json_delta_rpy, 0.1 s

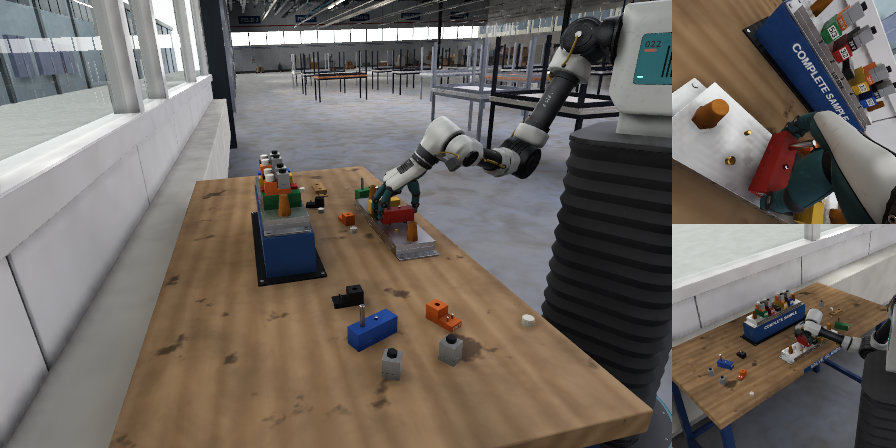R 491 -410 948, -13 -20 -97, 86 -51 -1, 80, tips 15 1 125, 24 95 126, 7 96 125, -10 42 56, -22 42 51. Base. Camera 1292 241 1327, -62 -69 -37, -73 68 -4

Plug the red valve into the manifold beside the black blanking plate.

{"arm": {"position": {"x": 0.1, "y": -0.1, "z": -2.6}, "grip": 0.67}}
